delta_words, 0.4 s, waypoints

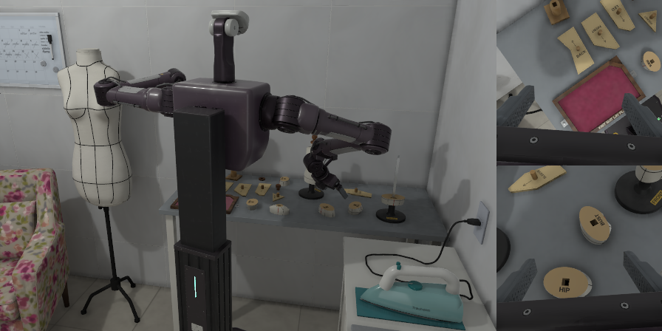R 375 703 1628, 55 75 37, 57 0 -83, 108. L -224 502 1822, 29 92 25, 62 1 -78, 110. Base. Camera 816, 0 34 94, 100 0 0

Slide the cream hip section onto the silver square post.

R left 41 down 46 away 13 cw 9 L left 1 tipaway 0 B500500500
